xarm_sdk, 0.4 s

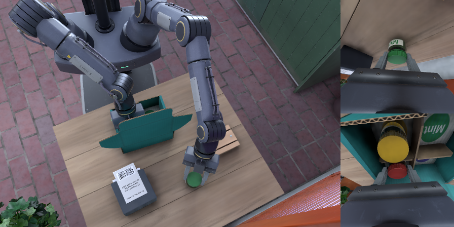R 534 56 55, 40 6 -91, -14 99 0, 56. L 729 243 52, 45 -23 -87, 47 88 1, 51. Base. Camera 901 82 1073, -39 11 -92, 19 98 4
right.set_servo_cartesian([534.2, 56.0, 54.8, -179.8, 24.0, -171.6])
right.set_gripper_position(430)
left.set_servo_cartesian([729.4, 243.2, 52.3, 179.6, 30.1, 152.0])
left.set_gripper_position(391)
base.move(0.0, 0.0, 0.0)

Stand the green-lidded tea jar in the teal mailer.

right.set_servo_cartesian([534.2, 52.7, 92.3, -179.8, 23.9, -170.3])
left.set_servo_cartesian([709.2, 260.8, 82.6, 179.7, 29.8, 153.3])
left.set_gripper_position(323)
base.move(0.0, -0.1, 0.0)
